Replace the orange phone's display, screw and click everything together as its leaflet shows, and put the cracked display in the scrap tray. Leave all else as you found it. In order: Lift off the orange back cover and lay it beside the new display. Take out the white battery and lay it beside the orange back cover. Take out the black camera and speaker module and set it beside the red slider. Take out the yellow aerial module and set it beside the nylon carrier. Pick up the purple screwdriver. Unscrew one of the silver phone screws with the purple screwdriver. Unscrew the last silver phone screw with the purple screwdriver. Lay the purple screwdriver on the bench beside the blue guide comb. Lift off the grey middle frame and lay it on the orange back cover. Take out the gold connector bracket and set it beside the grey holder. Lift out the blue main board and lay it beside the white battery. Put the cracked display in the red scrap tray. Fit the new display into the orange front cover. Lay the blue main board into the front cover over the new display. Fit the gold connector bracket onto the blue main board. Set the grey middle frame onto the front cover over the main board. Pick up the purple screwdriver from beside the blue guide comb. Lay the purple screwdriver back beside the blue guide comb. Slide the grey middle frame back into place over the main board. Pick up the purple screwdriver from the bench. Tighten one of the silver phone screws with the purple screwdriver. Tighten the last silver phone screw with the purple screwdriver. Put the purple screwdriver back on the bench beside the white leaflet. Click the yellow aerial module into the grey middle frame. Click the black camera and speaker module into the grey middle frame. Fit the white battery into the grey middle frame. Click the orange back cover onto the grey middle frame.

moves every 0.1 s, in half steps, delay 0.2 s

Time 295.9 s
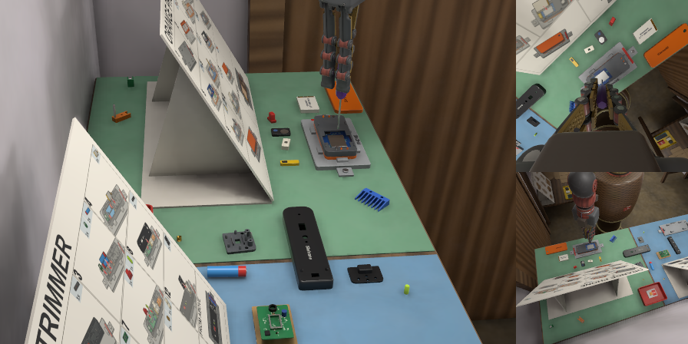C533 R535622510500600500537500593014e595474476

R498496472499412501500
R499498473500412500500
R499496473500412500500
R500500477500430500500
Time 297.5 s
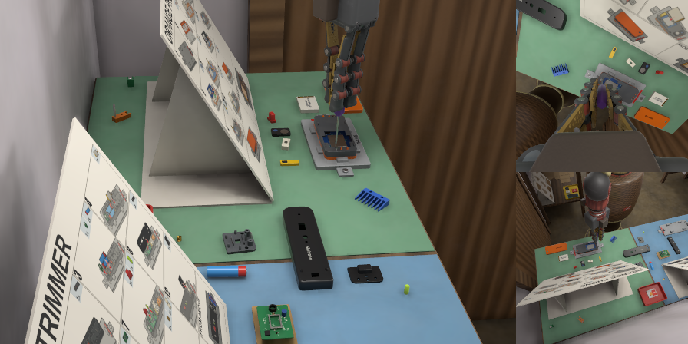C533 R533625501500600501444499583014e594475472

R507498499499500499500
hold
R507498499
R506498500
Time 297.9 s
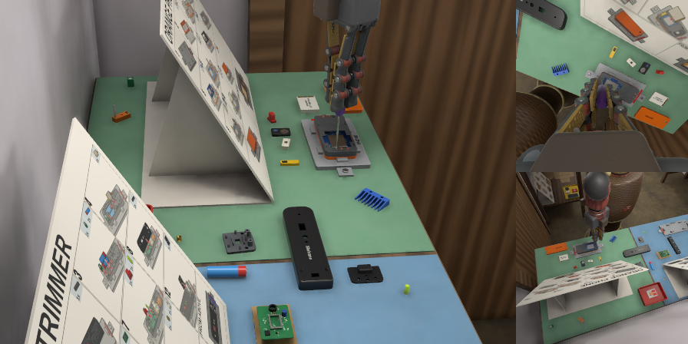C533 R534625501500600500444500583014e594475472

hold
R507498499
R507500499
hold
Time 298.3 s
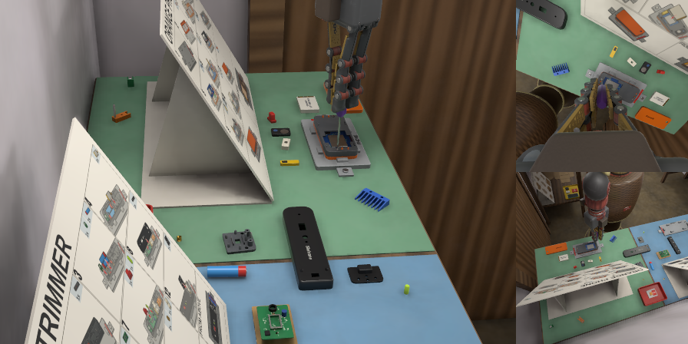C533 R534625501499600500444500583014e594475472

hold
R501498501500546497500
R499498501500592497500
R499498501500616497500
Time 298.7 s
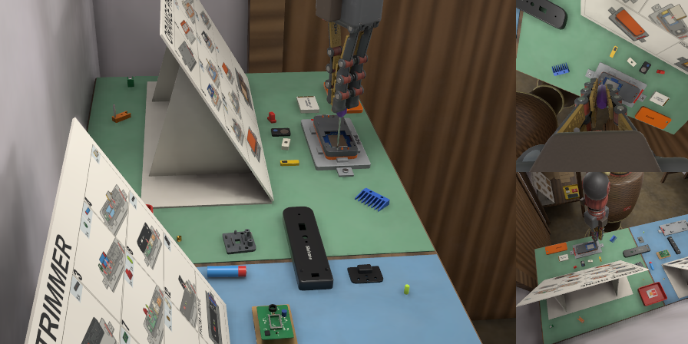C533 R534625501499600500446500584014e594474472

R501498501501616499500
R503498503500618500500
R504498501501618501500
R504498501501618501500
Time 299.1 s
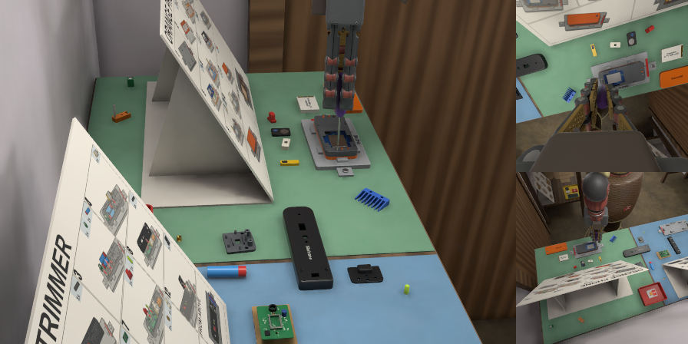C533 R534625502501600500532500595014e593475473

R506498500500618500500
R506498500500618500500
R506498500500618500500
R506498500501616501500
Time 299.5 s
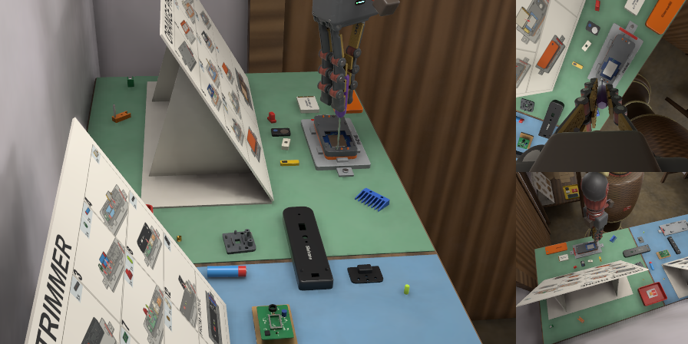C533 R534625502501600500591499540014e594475473

R507498499501618501500
R506498497501618501500
R506498497500618500500
R504498496501618499500
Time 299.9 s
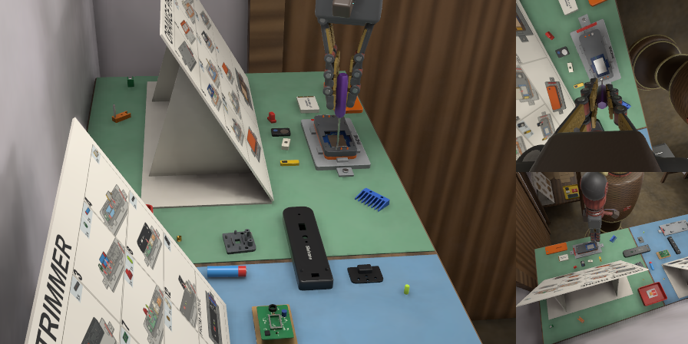C533 R535625502500600500592500460014e594475473

R504496496501606499500
R503490497501552499500
R503484500500488500500
R501484501499430501500
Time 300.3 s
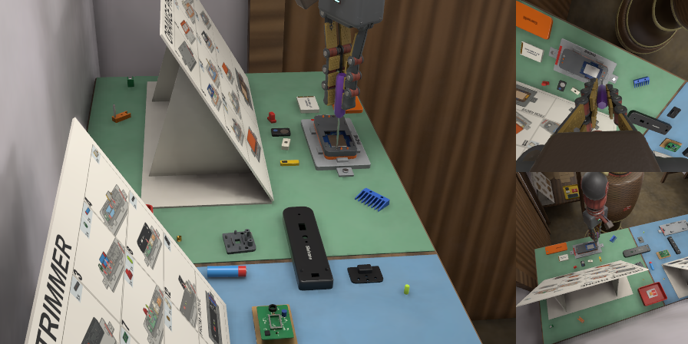C533 R536625502500600500548500412014e594475473

R500492500499394501500
R499498501500376500500
R497498500500372500500
R497498500499374501500
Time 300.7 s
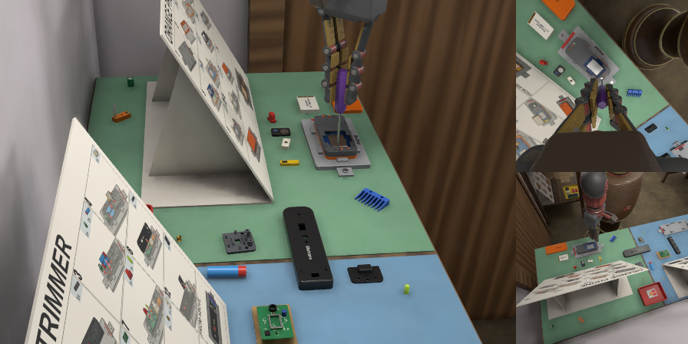C533 R535624502500600500591500459014e595474473

R499498499499374501500
R500498497499372501500
R499498496500372500500
R499498496500372500500
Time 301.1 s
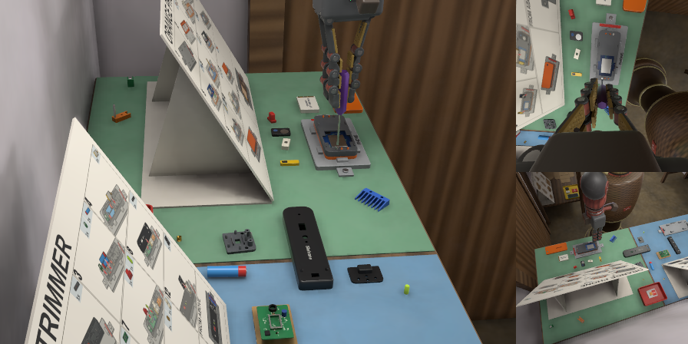C533 R534624502500600500589500545014e595474473

R501498496500372500500
R503498494499372501500
R504498496499374501500
R503498497499374501500
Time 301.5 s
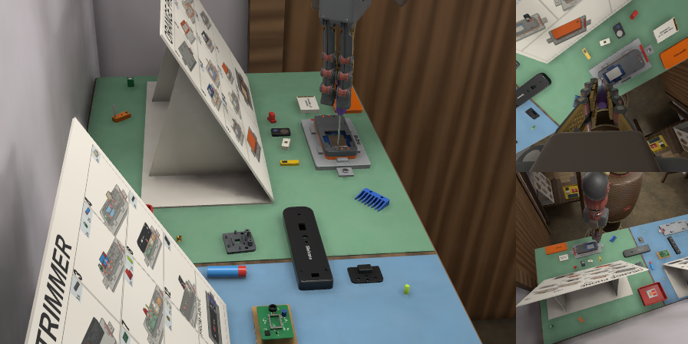C533 R534624501500600500520500598014e594475472

R503498497500380500500
R503500497500422500500
R503502497500468500500
R501500499
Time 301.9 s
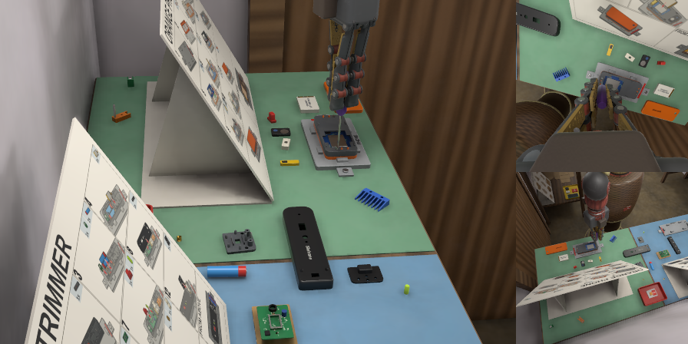C533 R534625501500600500446500584014e594475472

R499498499
hold
R499498499
R500498497
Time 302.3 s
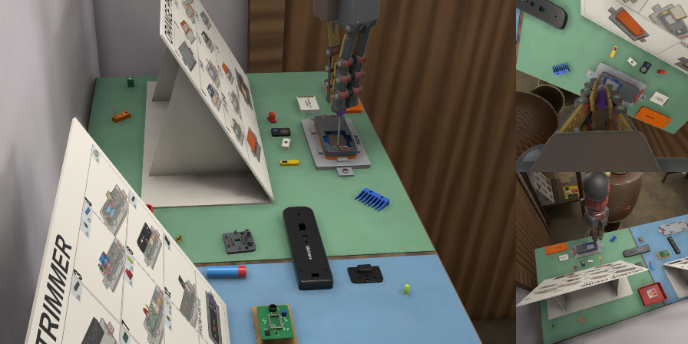C533 R534625501501600500444500583014e594475472

R500498497
hold
R500500500
hold
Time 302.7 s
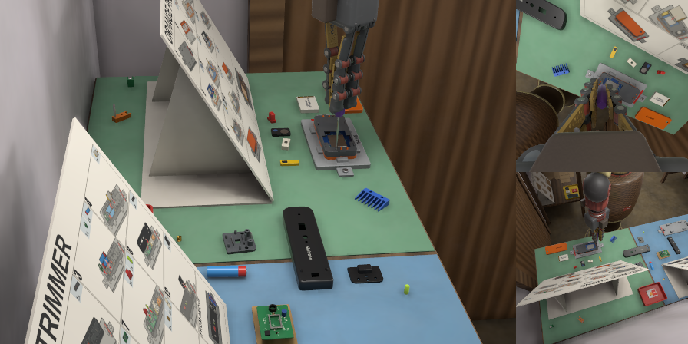C533 R533625501501600500444501583014e593475472

hold
R504498501500544503500
R506498503503590503500
R506498503501616501500
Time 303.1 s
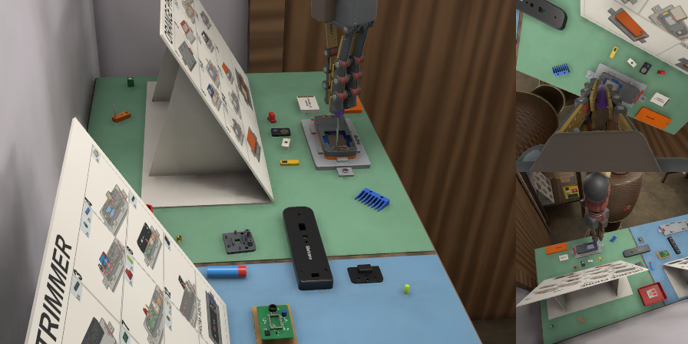C533 R533625501501600500452501588014e593475473

R506498503500618500500
R506498503500618500500
R506498503501618499500
R506498500501618499500
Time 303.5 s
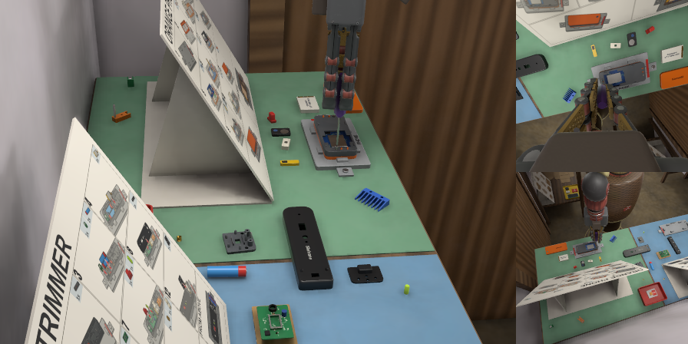C533 R534625502500600500532500595014e594475473

R506498500500618500500
R506498500500618500500
R506498500500618500500
R507498499500618500500
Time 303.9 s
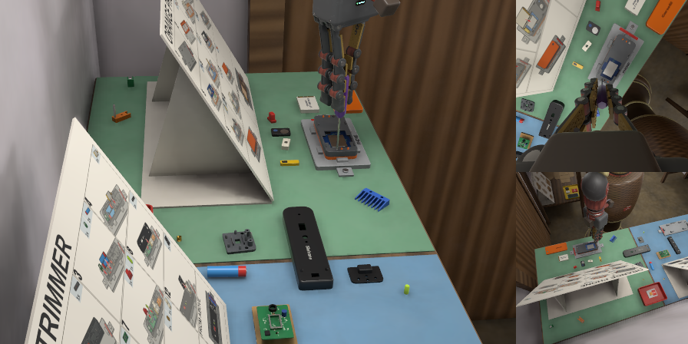C533 R534625502500600500591500541014e594475473

R506498497500618500500
R506498497500618500500
R506498497500618500500
R504498496500618500500
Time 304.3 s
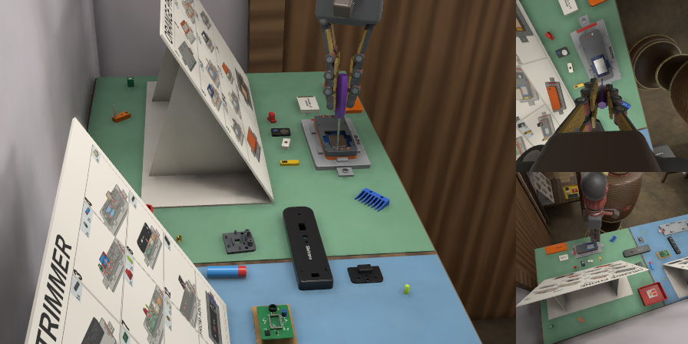C533 R535625502500600500592500460014e594475473

R504496496500606500500
R503490497500552500500
R501484499500488500500
R500484500499430501500
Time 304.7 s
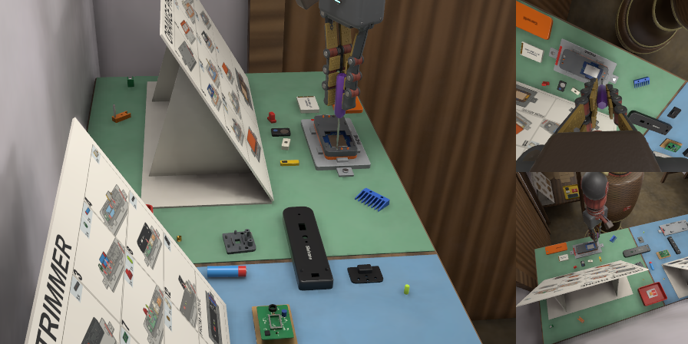C533 R536625502500600500548500412014e595475473

R501492501499394501500
R500498503499376501500
R497498503500372500500
R497498500500372500500
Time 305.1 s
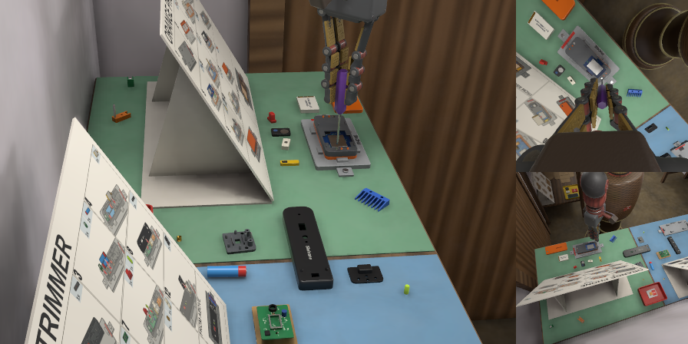C533 R535624502500600499591500459014e595474473

R499498499500372500500
R499498499499374501500
R499498499499374501500
R497498497499372501500
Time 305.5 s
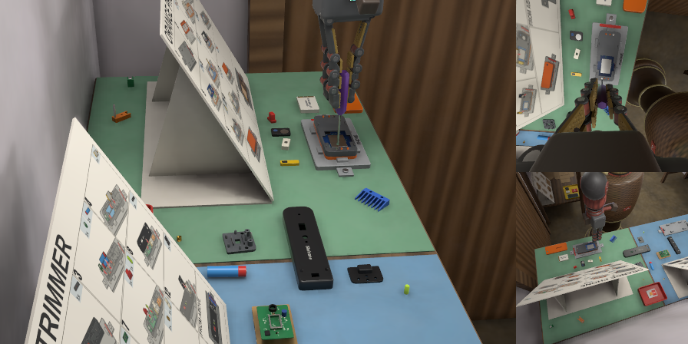C533 R534624502500600500589500545014e595475473

R499498496500372500500
R500498494501372501500
R502498493500372503500
R504498493499372501500
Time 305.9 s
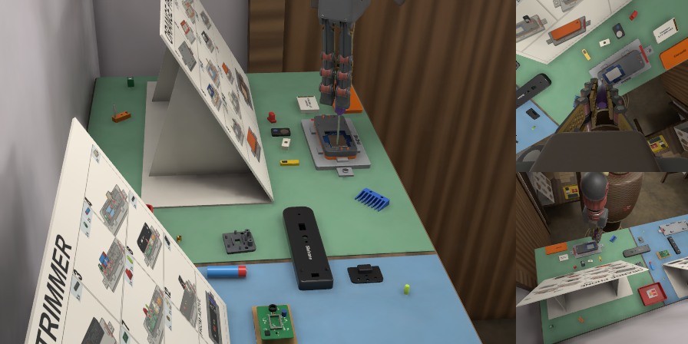C533 R533624502500600500520500598014e594475473

R503498494500382500500
R503500497500422500500
R503502497500468500500
hold
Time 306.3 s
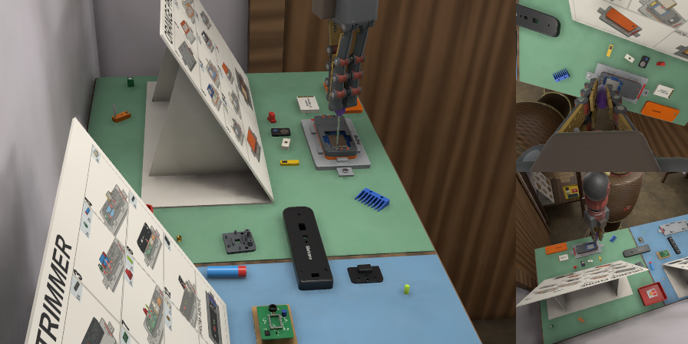C533 R533625501500600500446500584014e594475472

R507498499
hold
R507498499
R506498500
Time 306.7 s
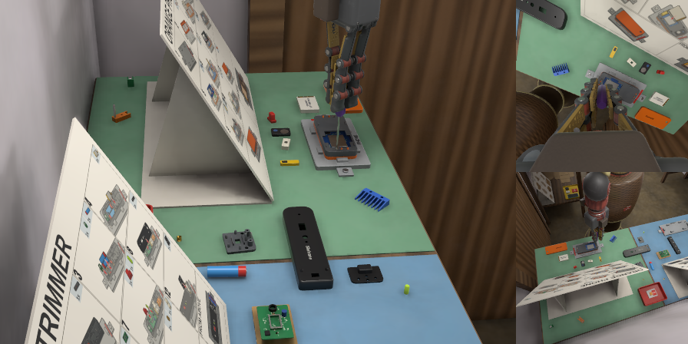C533 R534625501500600500444500583014e594475472

hold
R506498500
R506500500
hold
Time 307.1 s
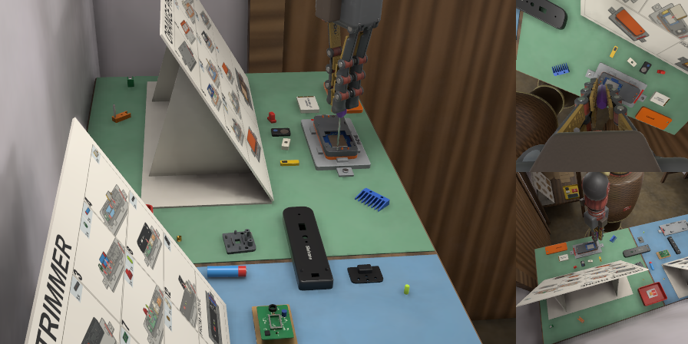C533 R534625501499600500444500583014e595475472

hold
R501500499500546497500
R499498501500592497500
R499498501501616499500
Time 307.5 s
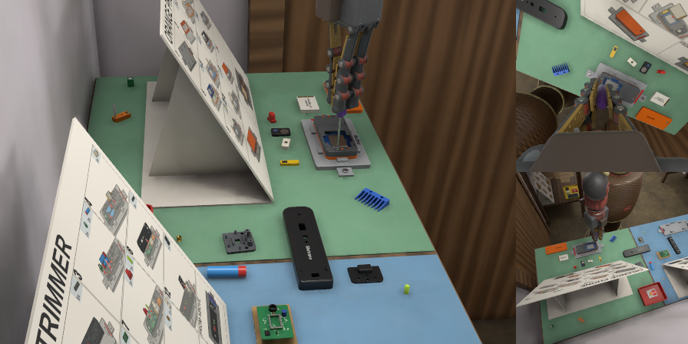C533 R534625501499600499453500588014e594475473

R501498501501618499500
R504498501501618499500
R504498501500616500500
R504498501500616500500
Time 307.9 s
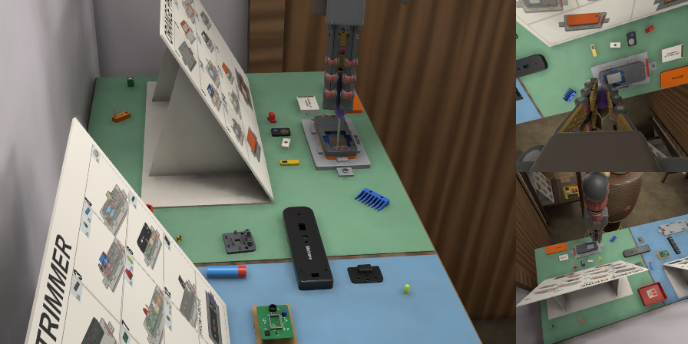C533 R534626502500600500532500595014e594475473

R506498500500618500500
R506498500500618500500
R507498499500618500500
R507498499500618500500
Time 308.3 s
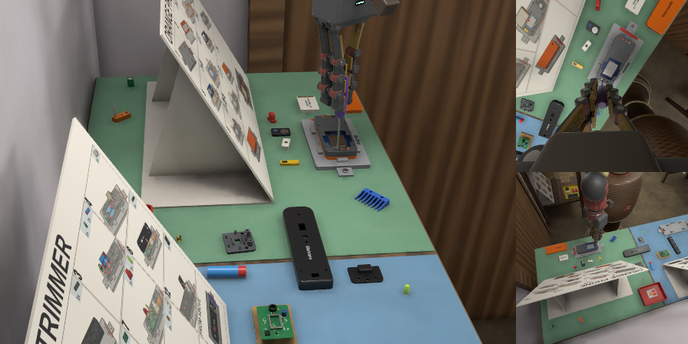C533 R534626502500600500591500541014e594475473

R506498497500618500500
R506498497500618500500
R504498496500618500500
R504498496500618500500
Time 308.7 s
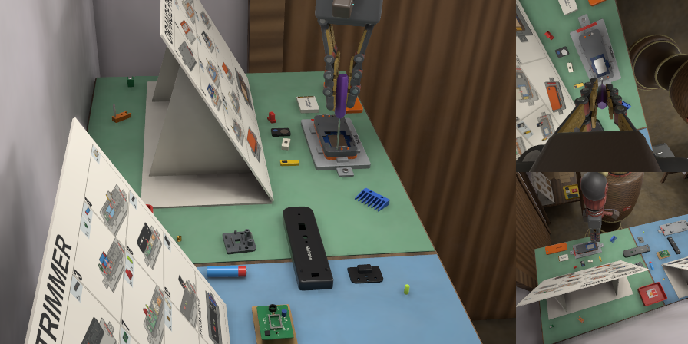C533 R535626502500600500592500460014e594475473

R504498496500606500500
R503490497500554500500
R501484499500490500500
R500484500500428500500
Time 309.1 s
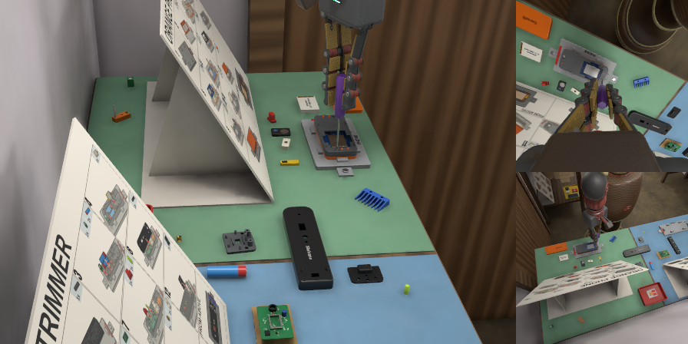C533 R536625502500600500548500412014e595475473

R499492501500392500500
R499498501499376501500
R499498501499374501500
R499498499499372501500
